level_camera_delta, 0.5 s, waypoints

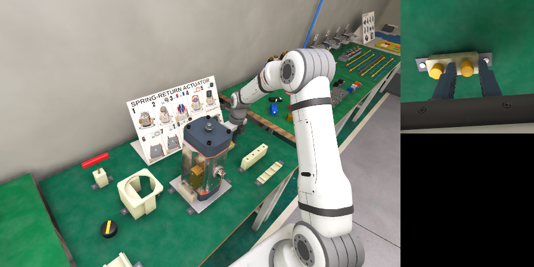R 201 674 749, 0 100 0, 73 0 68, 30. Base. Camera 1451, 5 65 76, 100 -8 0

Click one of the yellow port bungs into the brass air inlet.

R501501500500500500470
